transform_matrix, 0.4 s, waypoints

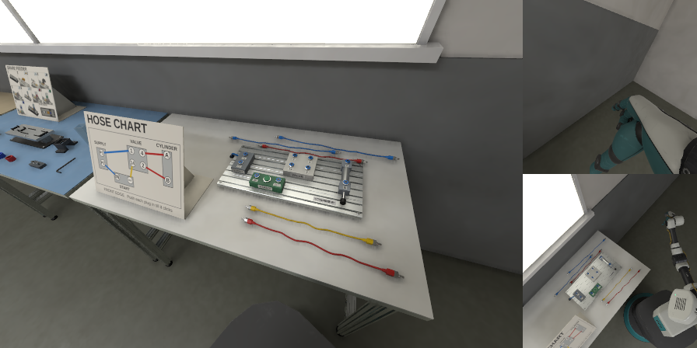R 731 -465 120, 30 23 -93, 72 -69 6, 72, tips 15 -12 123, 15 106 124, 6 43 75, -10 40 66, -21 39 60. Base. Head 43 41. Camera 108 53 557, 47 51 -72, 68 -73 -8
matrix: 0.625 0.720 0.301 0.731 0.686 -0.691 0.229 -0.465 0.373 0.064 -0.926 0.120; gripper: 0.072; thumb: 0.015 -0.012 0.123; index: 0.015 0.106 0.124; middle: 0.006 0.043 0.075; ring: -0.010 0.040 0.066; little: -0.021 0.039 0.060
base: 0.000 0.000 0.000
head: 0.751 0.721

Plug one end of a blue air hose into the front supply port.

matrix: 0.634 0.719 0.285 0.731 0.670 -0.694 0.262 -0.455 0.386 0.025 -0.922 0.119; gripper: 0.071; middle: 0.006 0.043 0.074
